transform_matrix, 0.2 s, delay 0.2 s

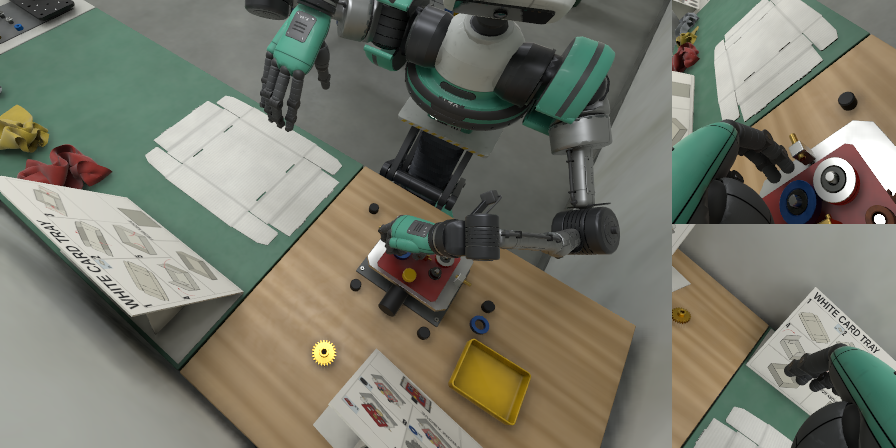R 463 -179 359, 0 0 -100, 100 0 0, 96, tips 15 -12 123, 21 106 124, 4 106 125, -13 107 122, -28 104 102. L 481 73 108, 0 0 -100, 7 100 0, 47, tips 15 -16 124, 24 -78 125, 6 -78 125, -10 -40 66, -22 -39 59. Base. Camera 833 103 766, -42 -24 -87, -54 84 3
right matrix: 0.002 1.000 -0.001 0.463 1.000 -0.002 0.000 -0.179 0.000 -0.001 -1.000 0.359; gripper: 0.096; thumb: 0.015 -0.012 0.123; index: 0.021 0.106 0.124; middle: 0.004 0.106 0.125; ring: -0.013 0.107 0.122; little: -0.028 0.104 0.102
left matrix: -0.998 0.069 -0.003 0.481 0.069 0.998 0.000 0.073 0.003 0.000 -1.000 0.108; gripper: 0.047; thumb: 0.015 -0.016 0.124; index: 0.024 -0.078 0.125; middle: 0.006 -0.078 0.125; ring: -0.010 -0.040 0.066; little: -0.022 -0.039 0.059
base: 0.000 0.000 0.000

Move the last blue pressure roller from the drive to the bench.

left matrix: -0.998 0.068 -0.002 0.481 0.068 0.998 0.000 0.074 0.002 0.000 -1.000 0.105; thumb: 0.015 -0.015 0.124; little: -0.021 -0.039 0.059
